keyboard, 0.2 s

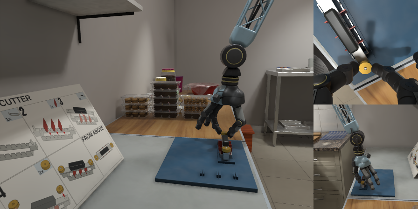R 253 264 826, -5 100 5, -69 -7 72, 22, tips 0 -24 175, 30 99 174, 0 21 177, -30 100 174. Camera 334, 0 19 98, 100 2 0

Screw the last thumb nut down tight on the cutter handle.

> s1 e12 x15 index 0 -4 2 ring 0 -2 1
